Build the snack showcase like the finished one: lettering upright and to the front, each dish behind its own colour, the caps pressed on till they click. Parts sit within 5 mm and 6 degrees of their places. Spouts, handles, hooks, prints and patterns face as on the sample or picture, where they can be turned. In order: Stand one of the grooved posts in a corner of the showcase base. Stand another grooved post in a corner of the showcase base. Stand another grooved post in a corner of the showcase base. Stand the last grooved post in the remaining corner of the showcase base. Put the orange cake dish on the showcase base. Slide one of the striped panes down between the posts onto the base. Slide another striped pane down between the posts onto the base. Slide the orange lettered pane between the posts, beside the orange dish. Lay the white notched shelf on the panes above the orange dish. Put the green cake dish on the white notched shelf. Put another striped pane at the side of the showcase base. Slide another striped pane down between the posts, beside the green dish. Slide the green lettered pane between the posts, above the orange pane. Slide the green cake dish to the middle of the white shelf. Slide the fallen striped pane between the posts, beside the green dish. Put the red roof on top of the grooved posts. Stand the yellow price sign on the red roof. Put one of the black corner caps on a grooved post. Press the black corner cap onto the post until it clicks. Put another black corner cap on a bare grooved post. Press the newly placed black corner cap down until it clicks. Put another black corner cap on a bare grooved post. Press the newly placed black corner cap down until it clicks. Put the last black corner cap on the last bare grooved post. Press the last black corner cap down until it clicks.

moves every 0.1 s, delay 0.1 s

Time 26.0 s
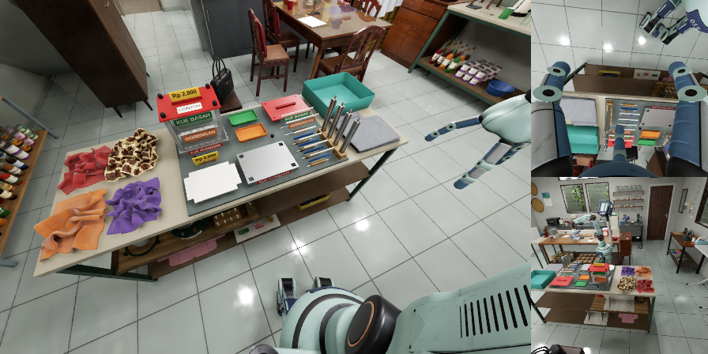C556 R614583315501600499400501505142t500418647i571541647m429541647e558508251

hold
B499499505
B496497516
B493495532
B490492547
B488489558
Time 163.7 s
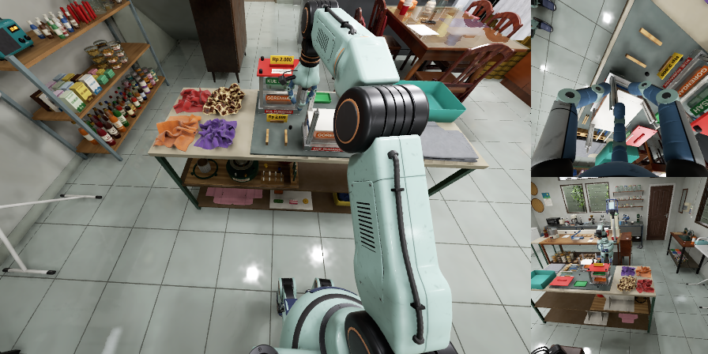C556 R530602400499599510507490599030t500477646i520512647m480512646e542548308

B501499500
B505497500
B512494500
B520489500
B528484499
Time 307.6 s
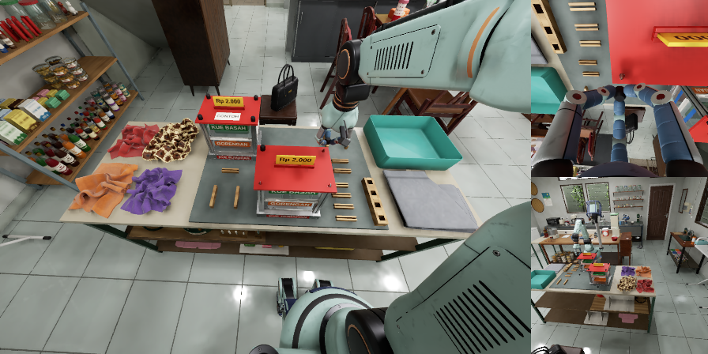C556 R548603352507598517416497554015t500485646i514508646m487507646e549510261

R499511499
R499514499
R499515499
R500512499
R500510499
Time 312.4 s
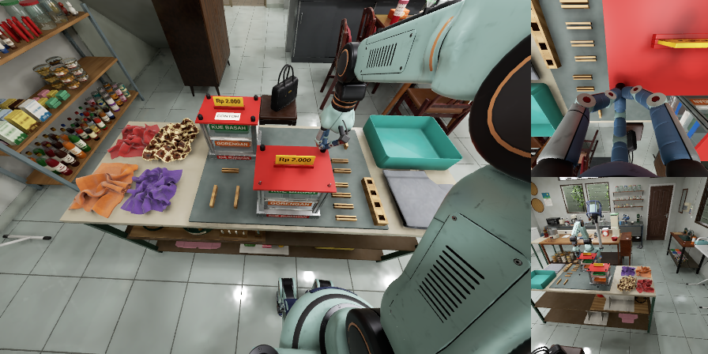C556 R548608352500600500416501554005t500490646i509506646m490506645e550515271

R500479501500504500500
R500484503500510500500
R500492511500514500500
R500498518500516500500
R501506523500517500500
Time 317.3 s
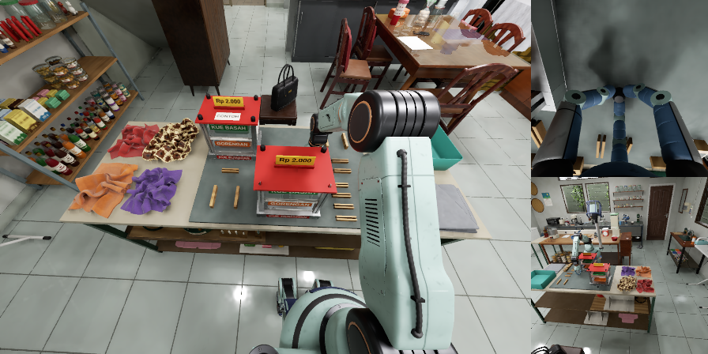C556 R548670377500600500539500592014t500485646i513507646m486507646e550552311

hold
Rt500506497
Rm506497497
R500499500
R500493500
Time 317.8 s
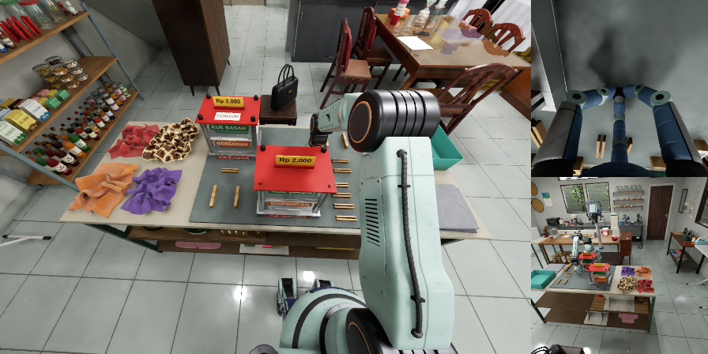C556 R548670377500600500539500592014t500485646i513507646m486508646e550552311

R500485500500500501500
R500475500
R500466500
R500457500
R499450500
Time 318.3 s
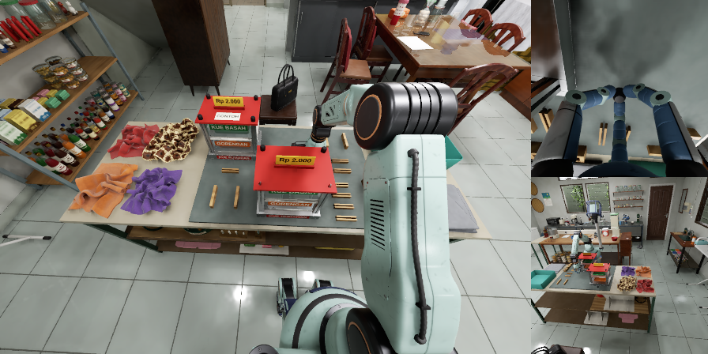C556 R548657377499600500539500592014t500485646i513507646m486508646e550543305

R499448500
R500447501
R500449499
R500449496
R499449490
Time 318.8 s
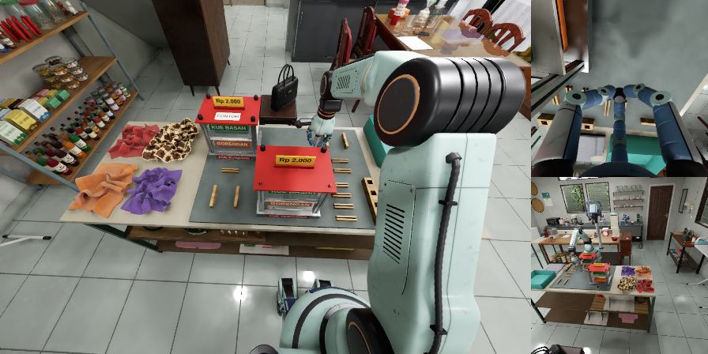C556 R548629376500600500539500592014t500485646i513507646m486508646e550532295

R499451483
R499457474
R499464465
R499470457
R499478453
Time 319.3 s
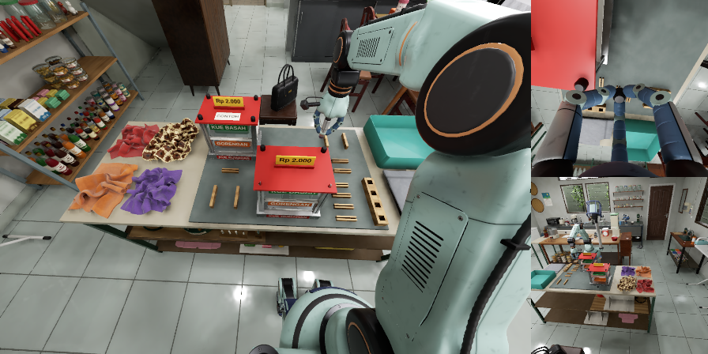C556 R548604360500600501539499592014t500485646i513507646m486508646e550518277

R499486450
R499491449
R499493448
R499495449499500499500
R499499454
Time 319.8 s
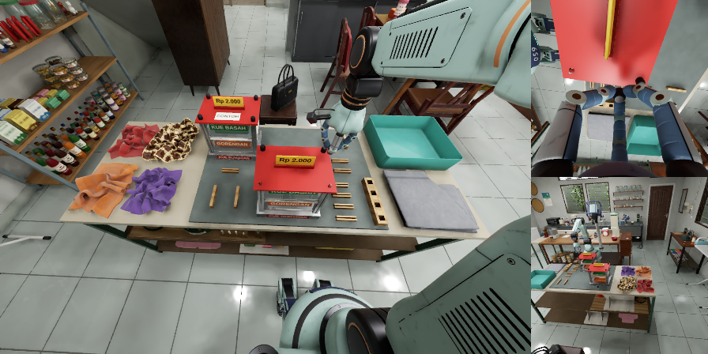C556 R547599332500600501539499592014t500485646i513507646m486508646e550507251

R499502459
R499505471
R499508481
R500508490
R500507496t500505498i494495497
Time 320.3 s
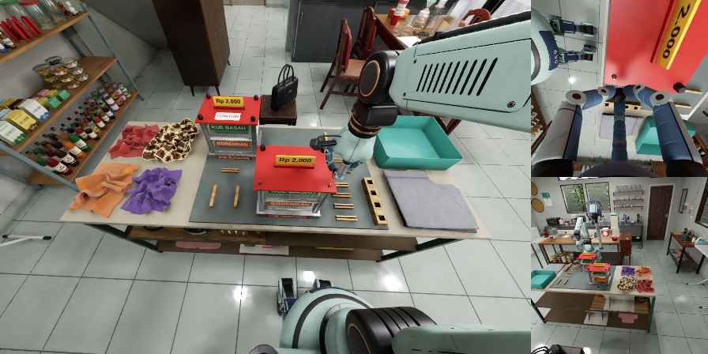C556 R547601318501600501539499592014t500485646i513507646m486508646e551505238

R500505499
R500503500
hold
hold
hold
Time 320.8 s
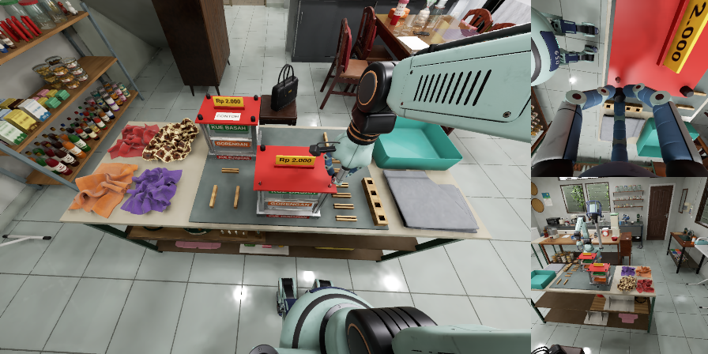C556 R547603317500600500539500592014t500485646i513507646m487508646e551505239

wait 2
R499506499
R499512498
R499514498
R499514499
R500512499
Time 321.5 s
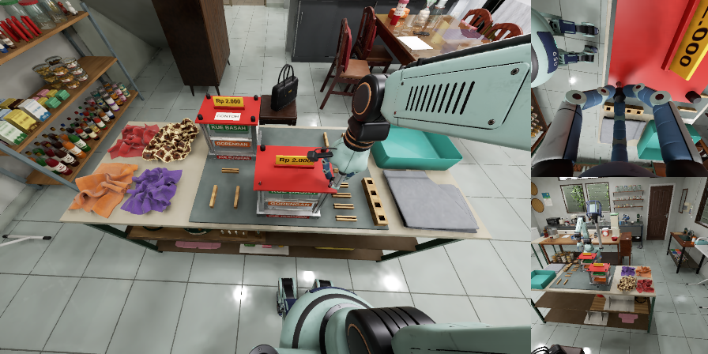C556 R547609316500600500539500592014t500485646i513507646m487508646e551506241

R500510500
R500509500
R500508500
R500505500
hold
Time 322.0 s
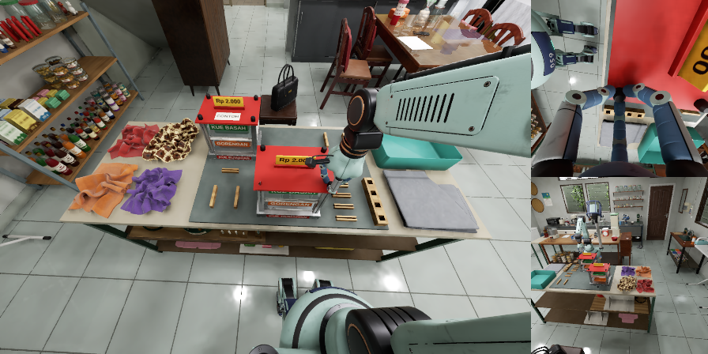C556 R547613316500600500539500592014t500485646i513507646m487508645e551506243

hold
Rt500503499i497498499m503498499
Rt500499500i499500500m501500500
Rt500498500i502501500m498501500
Rt500496500i504502500m496502500
Rt500492500i508505500m492504500
Rt500492500i509506500
Rt500493501i509506501
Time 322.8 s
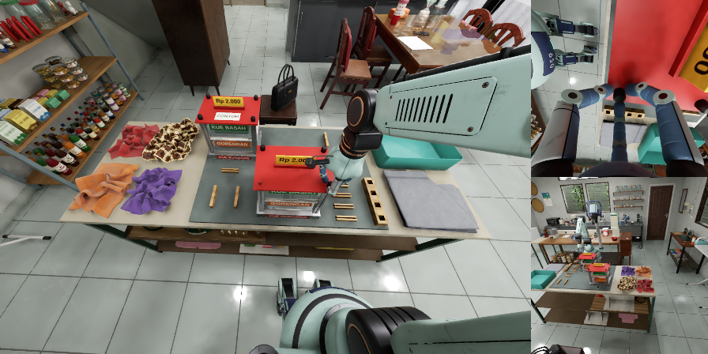C556 R547613316500600500539500592029t500477646i519511646m480511646e551506243

Rm498501501
Rt500499501i505503501
hold
Rt500501500i502501500
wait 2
R500496500t500506500i497498501m505497500
R500491500
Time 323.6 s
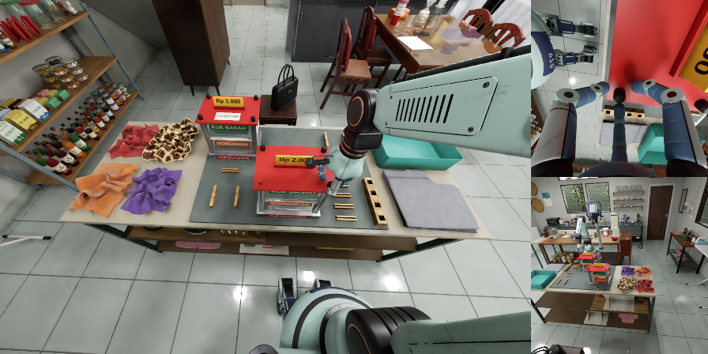C556 R547613316500600500539500592037t500475647i525514646m478512647e551506243

R500488500t500506500i496498500
R501488500t500506500i495497500m505497500
R501492501t500506500i495497500m505497500
R501496501t500506500i495497500m505497500
Rt500506500i495497500m505497500
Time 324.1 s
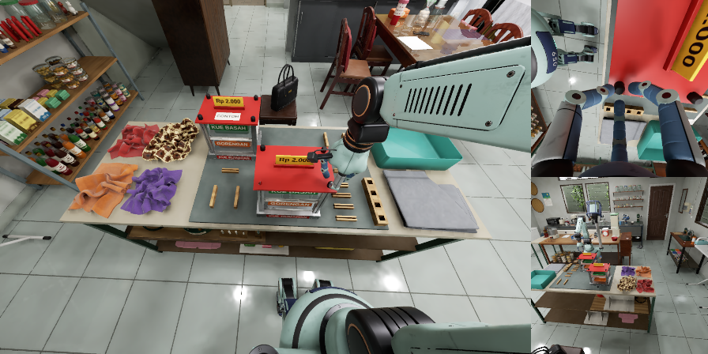C556 R547608317500600500539500592019t500485647i519511647m486508647e551506240

R500499500500500501500t500506500i495497500m505497500
R500500500t500506500i495497500m505497500
R500501500t500506499i494497499m505497499
R500503500i494497499m505497499
R500503500i495497500m505497500
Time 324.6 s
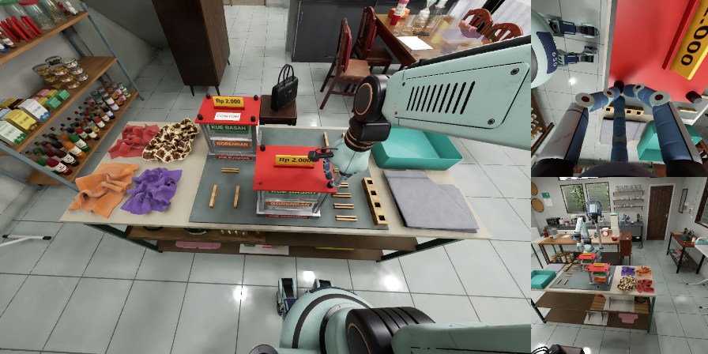C556 R547608317500600500539500592003t500494647i510506647m492505647e551506240

R500505500t500502500i496497500
R500507500t500502500i496497500m504497499
R500511500t500501500i498499499m504497498
R500515500t500518489i476486482m526484480
R500518500t500522485i471483476m531481473
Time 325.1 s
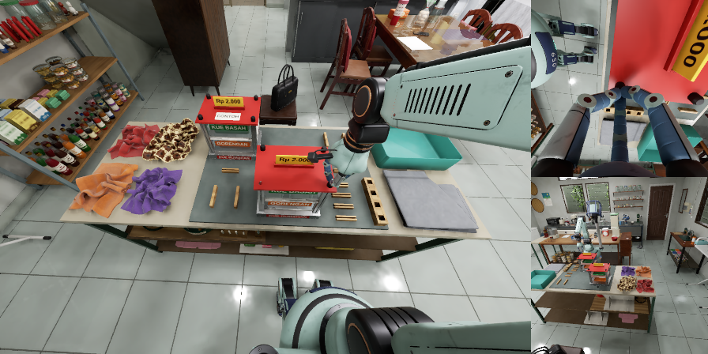C556 R547609317499600501539500592000t500496646i508506647m494506648e551506242

R500520500t500517489i476485481m527482479
R500521500t500512494i480489487m522486485
R500522500t500508497i486492492m516490490
Rt500503499i491495495m511493494
hold
hold
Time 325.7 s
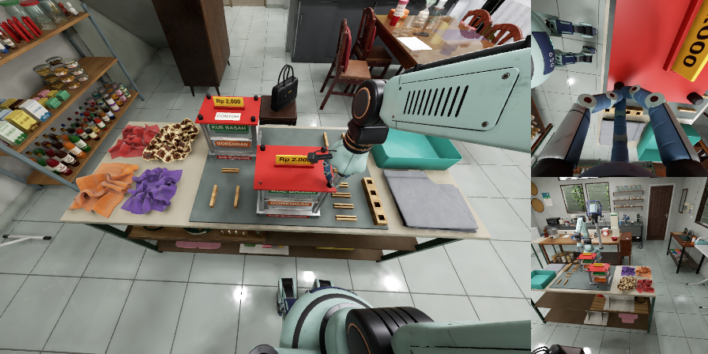C556 R547609317500600502539499592000t500498644i509505646m493506648e551506242

hold
R500516500i491495496m510492494
R500509500t500497501i496498498m505495496
R499498500t500487502i505503499m494501498
R499485500t500481503i511506500m487505499
R500471503t500483502i511506501m487506500
R500466508
